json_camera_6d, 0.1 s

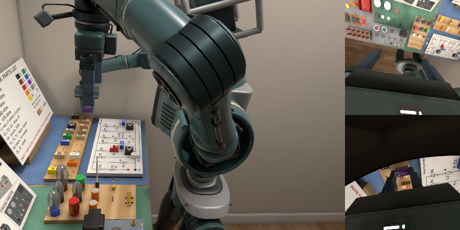R -435 -28 1351, -13 88 46, 98 6 17, 35. L -166 -57 554, -13 88 45, -13 -47 87, 110. Base. Camera 724, 13 -88 -45
{"right": {"position": [-0.435, -0.028, 1.351], "rotation": [-0.127, -0.471, 0.873, 0.983, 0.058, 0.174], "gripper": 0.035}, "left": {"position": [-0.166, -0.057, 0.554], "rotation": [-0.984, -0.054, -0.171, -0.127, -0.468, 0.875], "gripper": 0.110}, "base": [0.000, 0.000, 0.000]}

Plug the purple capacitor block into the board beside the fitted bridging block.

{"right": {"position": [-0.402, -0.027, 1.304], "rotation": [-0.127, -0.469, 0.874, 0.983, 0.056, 0.173], "gripper": 0.000}, "left": {"position": [-0.166, -0.057, 0.554], "rotation": [-0.984, -0.055, -0.171, -0.126, -0.468, 0.875], "gripper": 0.110}, "base": [0.000, 0.000, 0.000]}
